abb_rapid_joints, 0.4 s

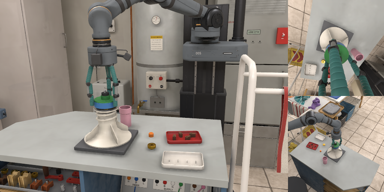R joints -4 50 61 60 -19 70 -40, 551 -341 165, 0 0 -100, -43 -90 0, 84. Torso joints 882. Camera 1385 13 436, -93 -23 -28, -24 97 -2
MoveAbsJ [-4.0,50.3,60.6,60.1,-19.5,69.6,-39.7], vmax, fine, tool0;
g_MoveTo 84.0;
Set_torso [881.5];

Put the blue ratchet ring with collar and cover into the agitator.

MoveAbsJ [-4.3,50.7,61.8,60.2,-18.9,68.1,-39.3], vmax, fine, tool0;
g_MoveTo 78.7;
